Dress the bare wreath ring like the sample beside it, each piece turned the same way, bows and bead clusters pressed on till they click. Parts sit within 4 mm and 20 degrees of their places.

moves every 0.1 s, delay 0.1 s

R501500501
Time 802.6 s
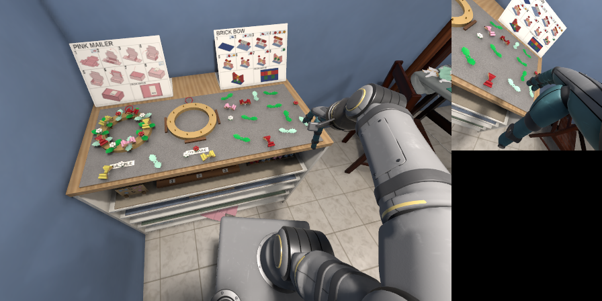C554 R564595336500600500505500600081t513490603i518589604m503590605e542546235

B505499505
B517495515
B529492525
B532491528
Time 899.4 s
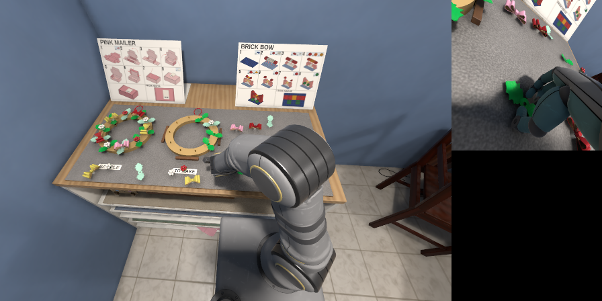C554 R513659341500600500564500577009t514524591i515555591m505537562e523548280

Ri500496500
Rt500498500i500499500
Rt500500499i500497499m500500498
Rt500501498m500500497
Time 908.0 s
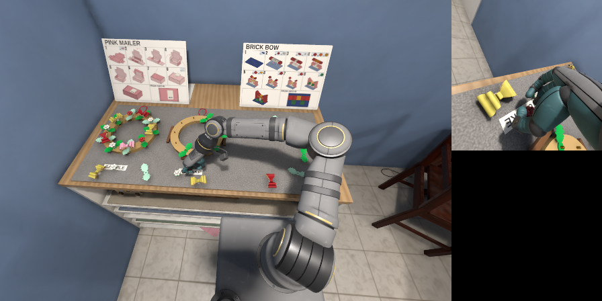C555 R472648333500600500409500459010t514524591i515556592m505536562e565583317

hold
B500501500
hold
B500502500
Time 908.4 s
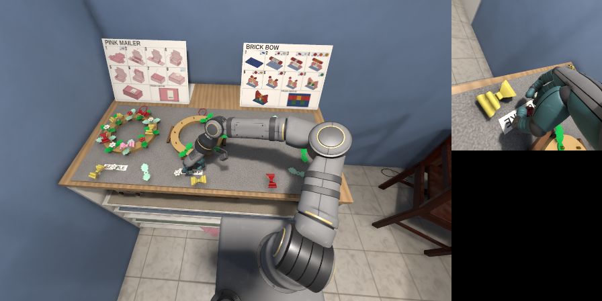C555 R472648333500600500409500459010t514524591i515556592m505536562e565583317

B500502500
B500503500
B500503500
B500503500
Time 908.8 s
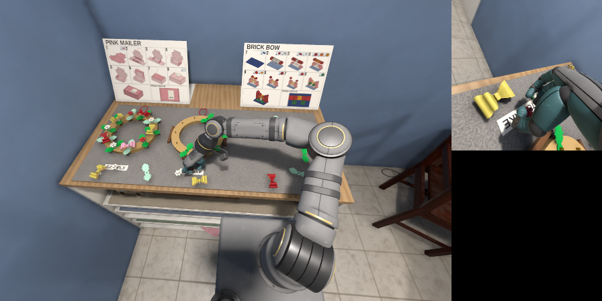C555 R472648333500600500409500459010t514524591i515556592m505536562e565583317

B500504500
B500504500
B500504500
B500504500
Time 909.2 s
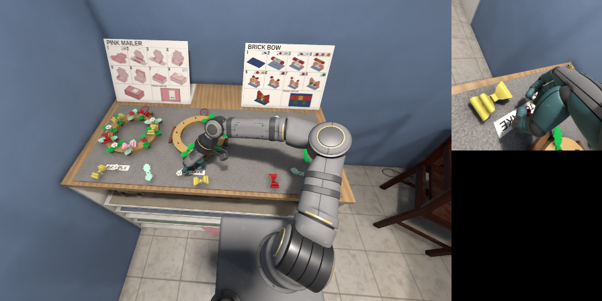C555 R472648333500600500409500459010t514524591i515556592m505536562e565583317

B500505500
B500505500
B500505500
B500505500
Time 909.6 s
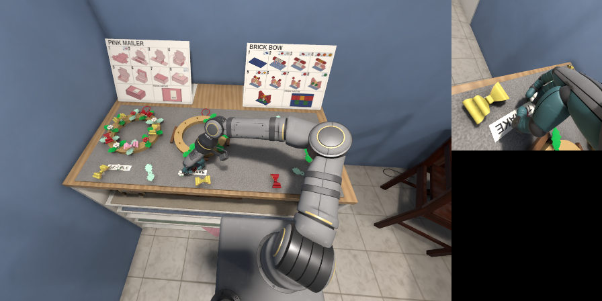C555 R472648333500600500409500459010t514524591i515556592m505536562e565583317

B500505500
B500506500
B500506500
B500506500
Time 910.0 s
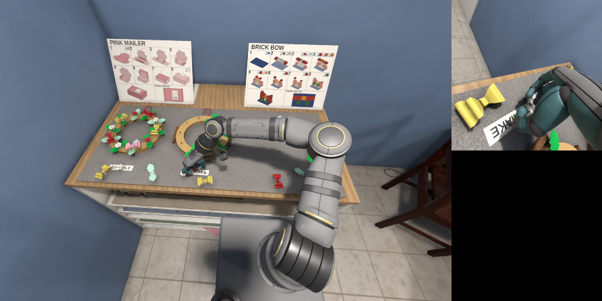C555 R472648333500600500409500459010t514524591i515556592m505536562e565583317

B500505501
B500505501
B500506500
B500506499
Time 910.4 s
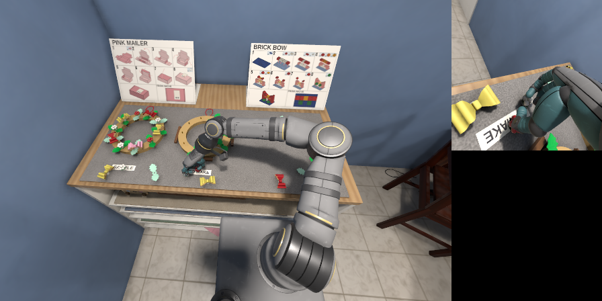C555 R472648333500600500409500459010t514524591i515556592m505536562e565583317

B500506500
B500505500
B500505500
B500505500
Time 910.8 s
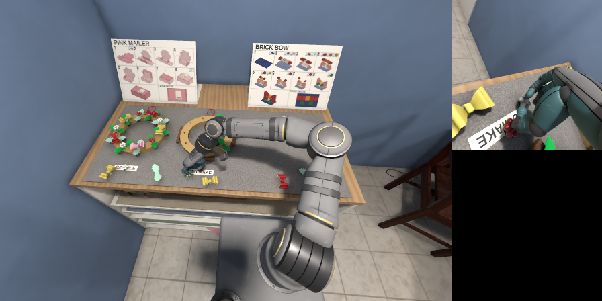C555 R472648333500600500409500459010t514524591i515556592m505536562e565583317

B500506500
B500505500
B500505500
B500504500
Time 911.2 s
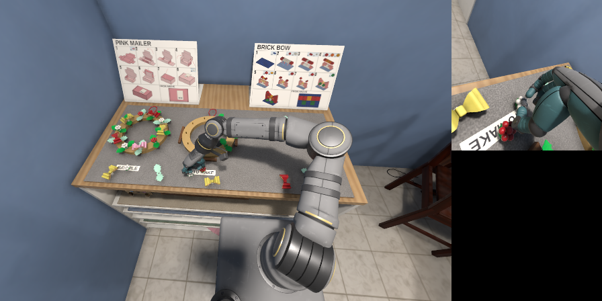C555 R472648333500600500409500459010t514524591i515556592m505536562e565583316

B500504500
B500504500
B500504500
B500504500
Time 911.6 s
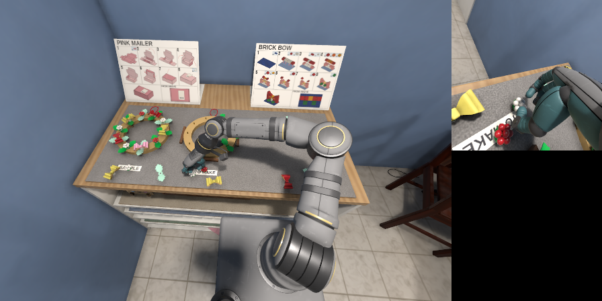C555 R472648333500600500409500459010t514524591i515556592m505536562e565583317

B500503500
B500503500
hold
B500502500
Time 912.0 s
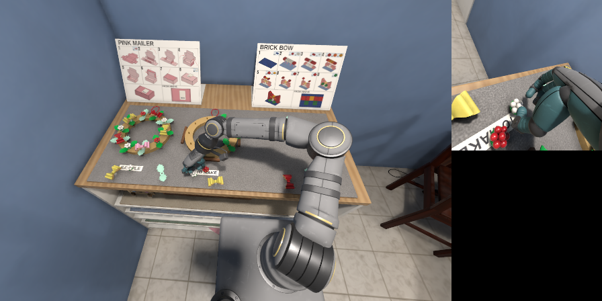C555 R472648333500600500409500459010t514524591i515556592m505536562e565583317

hold
B500502500
hold
hold
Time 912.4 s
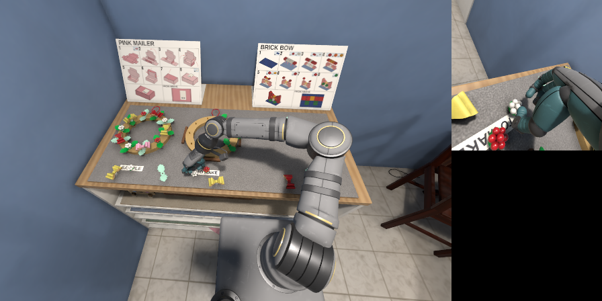C555 R472648333500600500409500459010t514524591i515556592m505536562e565583317

B500503500
B500513500
B500528501
B500543501
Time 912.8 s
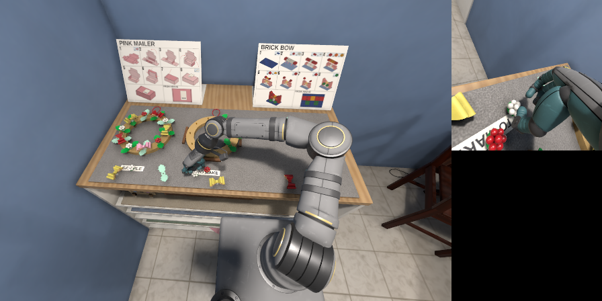C555 R472648333500600500409500459010t514524591i515556592m505536562e564584317

B500553500
B500556500
B500552500
B500542501
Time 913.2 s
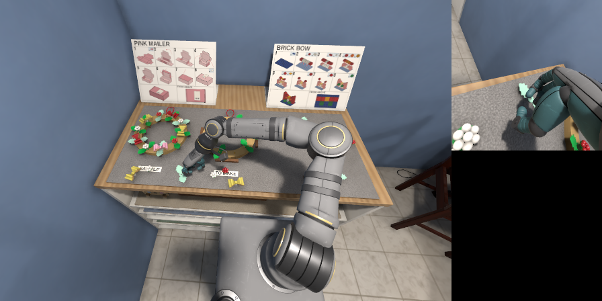C555 R472648333500600500409500459010t514524591i515556592m505536562e565583316

B500528500
hold
hold
hold
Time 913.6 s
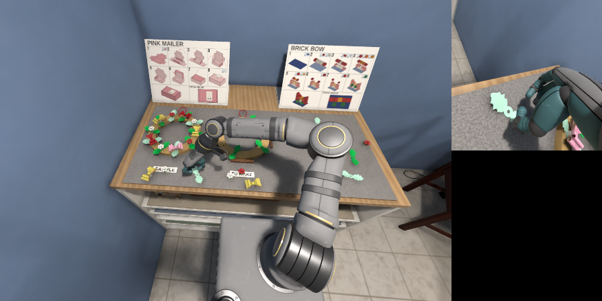C555 R473648333501600500409501459010t514524591i515556592m505536562e566583316

hold
hold
hold
hold
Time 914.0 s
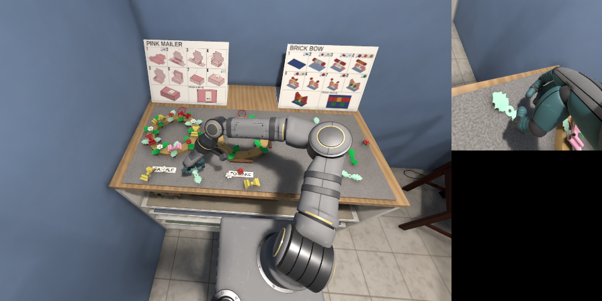C555 R472648333500600500409500459010t514524591i515556592m505536562e565583317

R500512501
R499523501
R499528501
R500525501
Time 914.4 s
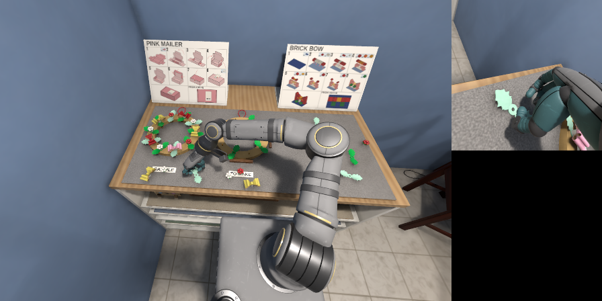C555 R472652333500600500409500459010t514524591i515556592m505536562e564585317

R501519500
R500514500
hold
hold
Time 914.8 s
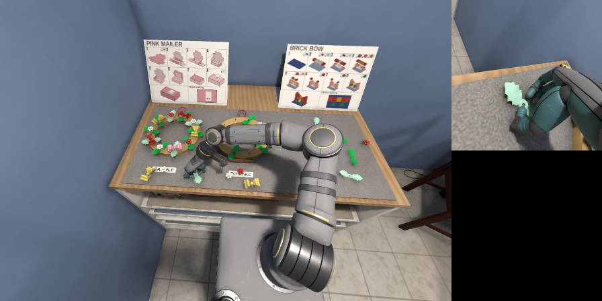C555 R472659333500600500409500459010t514524591i515556592m505536562e563587319

hold
Rt500503500i500498501
Rt500505500i500496501
hold
R502501501i501495500
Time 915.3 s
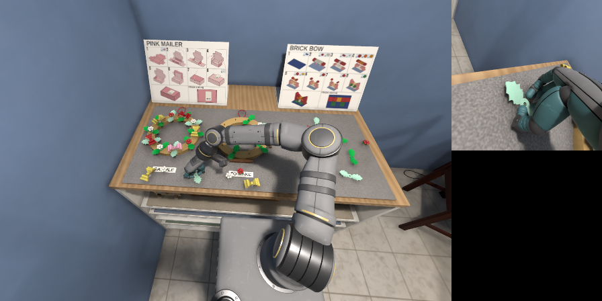C555 R471659333500600500409500459007t514526591i515554592m505536562e563588319

Rt500498500i500498500
Rt501499499i501497499m500500499
Rt501500498m500500498
Rt501502499i501496499m500500497
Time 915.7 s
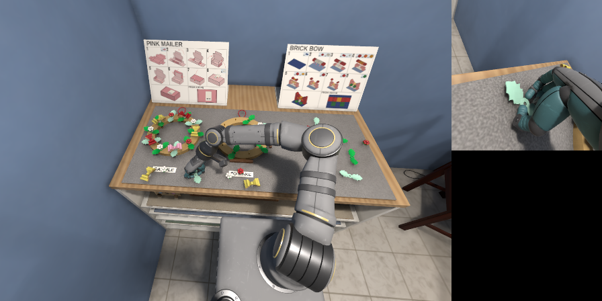C555 R471659333500600500409500459006t514526591i515553591m505536562e563588319

Rt500502499m500500497
Rm500500497
Ri500497499
Rm500500498
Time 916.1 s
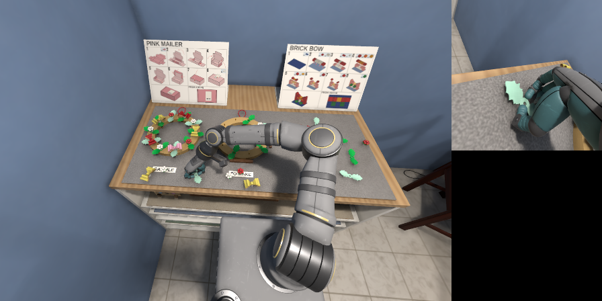C555 R472659333500600500409500459006t515526590i515552591m505536558e563588319

Rm500501498
R502494501
R504482502500502500500
R515470506500505501500
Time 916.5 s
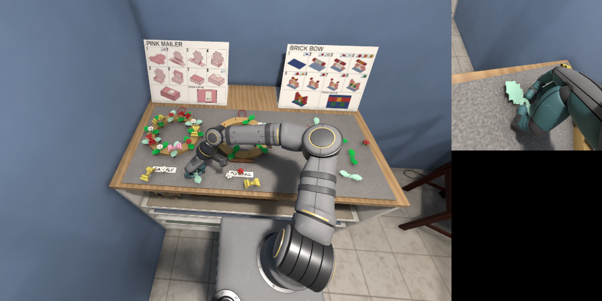C555 R472658333500600500409500459006t515526590i515552591m505537556e563588319

R533463514500510501500
R552466522500514500500
R566476528500517500500e548489467
R573487530500519500500e548495465
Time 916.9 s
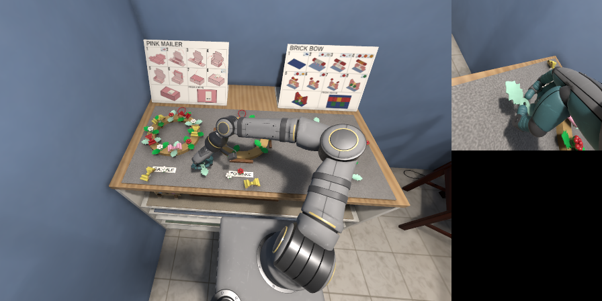C555 R479649337500600500406500467006t515526590i515552591m505537556e571582313

R577494532500520500500
R577498532500520500500
R578499533499520499500
R573500530499519499500
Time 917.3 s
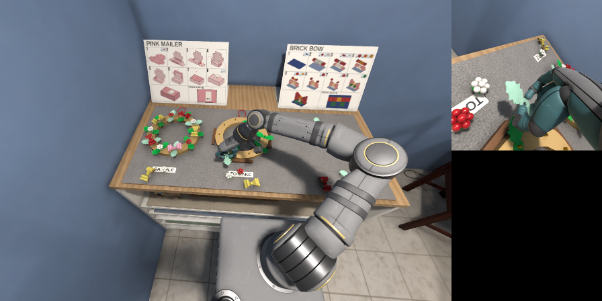C555 R505646348499600500400499490006t515526590i515552591m505537556e586581302

R564500527500517499500
R547500519500512500500
R528500512500507500500
hold
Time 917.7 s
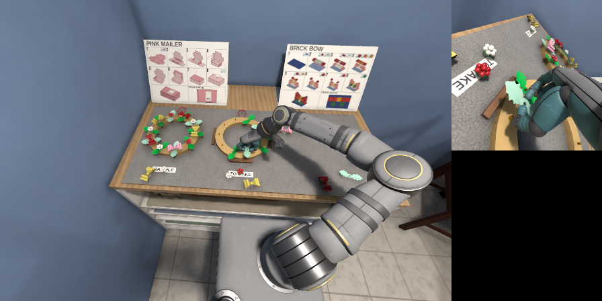C555 R525646356500600500400500507006t515526590i515552591m505537556e593582294

R504500502
hold
hold
R500507500
R501514500
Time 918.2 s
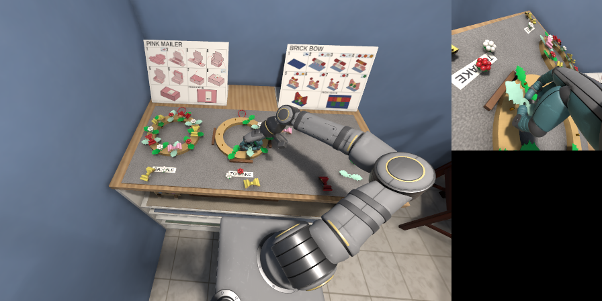C555 R527646357500600500400500509006t515526590i515552591m505537556e594582293

R501517500500499500500
R501516500
R500512500
R500510500
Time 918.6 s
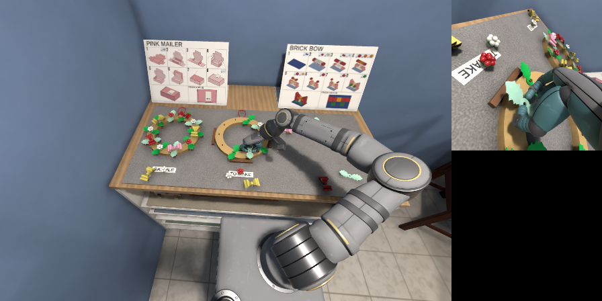C555 R527650357500600500400500509006t515526590i515552591m505537556e594584294

R500509500e502507501
R500508500
hold
hold
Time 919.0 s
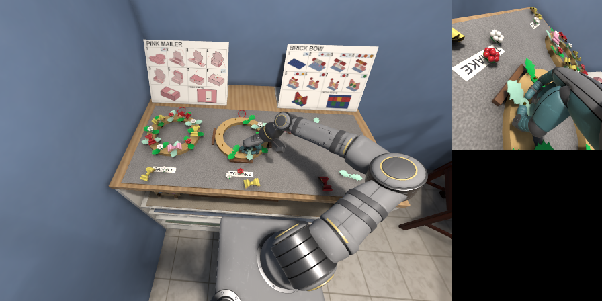C555 R527653357500600500400500508006t515526590i515552591m505537556e594585294

hold
hold
Rt500501500i500498500
Rt499500500i500499500
Rt500499500i500501500
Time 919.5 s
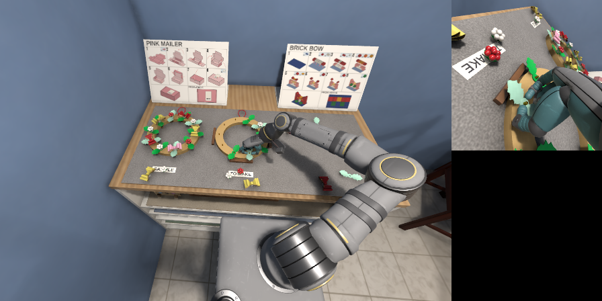C555 R527654357500600500400500508006t515526590i515552591m505537556e594586295

Rt500498500i500502500
Ri500503500
Rm500500503
Rm500500504
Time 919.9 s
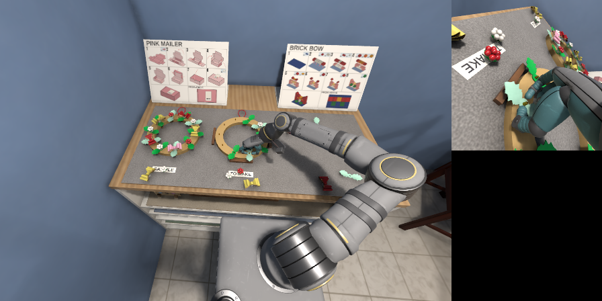C555 R527654357500600500400500508009t514524590i515553592m505537556e594586295

Rm500500505
R500493499
R498482496499500500500m500500503
R492476483496500500500t500494501i499506500
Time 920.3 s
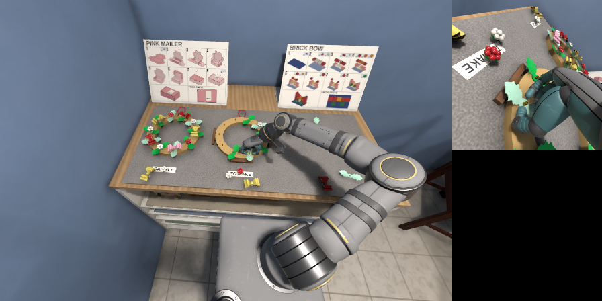C555 R527654357500600500400500508010t514524590i515555592m505537561e594586294

R481478462491500501500t499493501i499507500
R474485448487499501500
R472492445486499501500t499497499
R479497457489499501500t500499499
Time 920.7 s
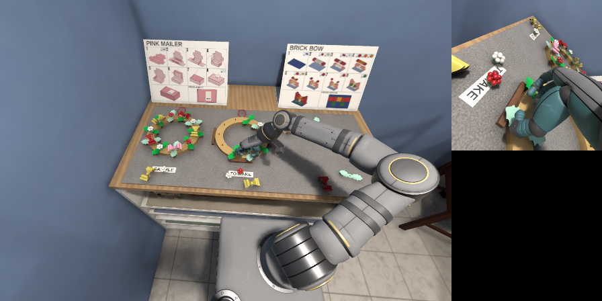C555 R522647347499600493400500508019t514518591i514561592m505537562e594580291

R487499473
hold
hold
R500500499499500500500
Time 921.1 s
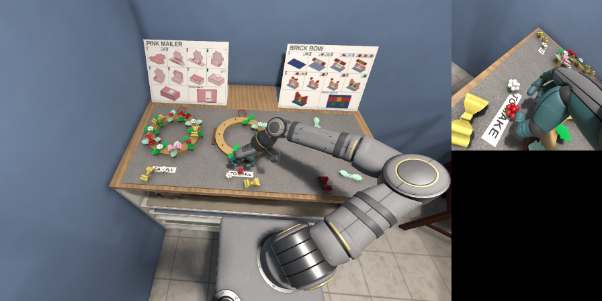C555 R517646336499599484400500508020t514517590i514562592m505537562e594578289

R500500500
R500502501
R500509500500501500500
R500518500500502500500
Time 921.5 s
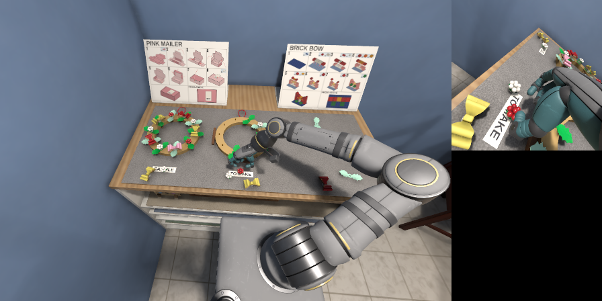C555 R517647336499599483400500508020t514517590i514562592m505537562e594578289

R500523499
R500523500e503511506
R500519500
R500514500t500503500i500497500
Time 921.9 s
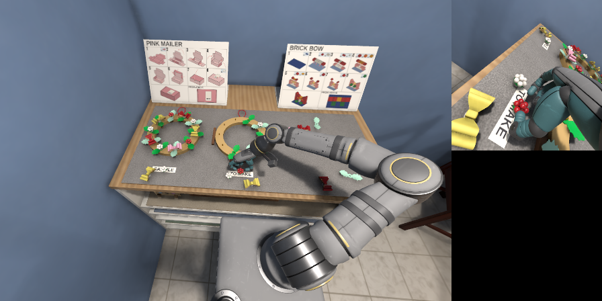C555 R517653336499598483400500509020t514517590i514562592m505537562e594580291

R501509500t500505500i500495500
Ri501495500
Rt501503500i501495500
Rt500499500i500499500
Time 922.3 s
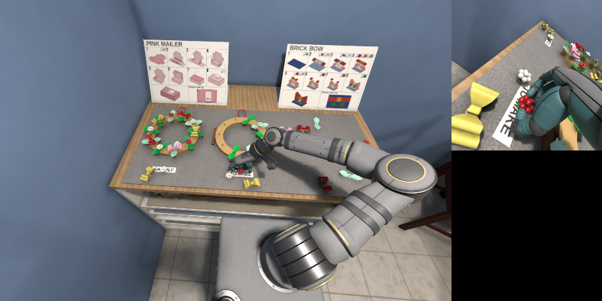C555 R517656336499599483400500509014t514521590i514557592m505537562e594582292

R500500501t500500499i500498499m500500499
R500498501t500501499i500497498m500500497
R501490501500501500500t500503499i500496498
R503479504500504500500m500500497
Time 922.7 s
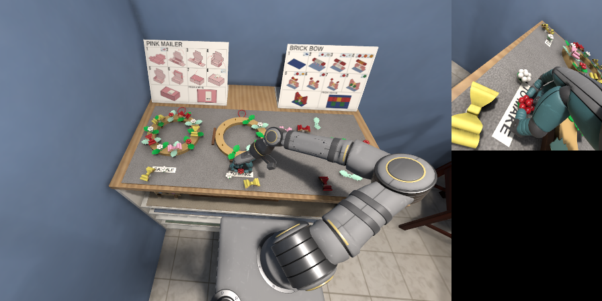C555 R517656336499599483400500509014t514521590i514556591m505537561e594582292

R511468513500510500500m500500497
R521462526500516500500t500503499i500496499
R532468539500523500500m500500497
R540478548500528501500
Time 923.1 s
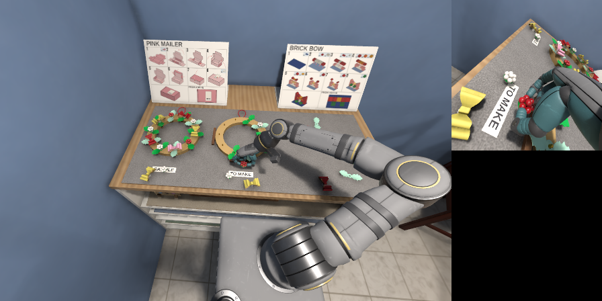C555 R520647340497599483402500521012t514522590i514556591m505537557e595578288

R544489553500531500500i501495499m500500498
R545495554500531500500
R540498549500527500500
R533500540500522500500
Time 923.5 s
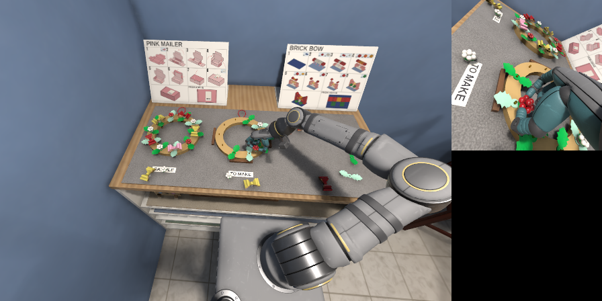C555 R533643357491598485414500551012t514522590i515556592m505537555e594576285

R522500526500515500500
hold
hold
hold
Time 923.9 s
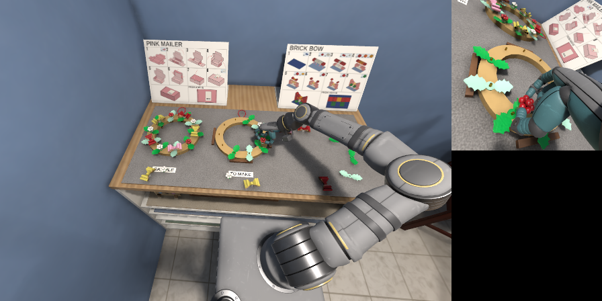C555 R540643365489598486423500564012t514522590i515556592m505537555e594575287

hold
hold
R500508500500501500500
R499515500500502500500
R499519499
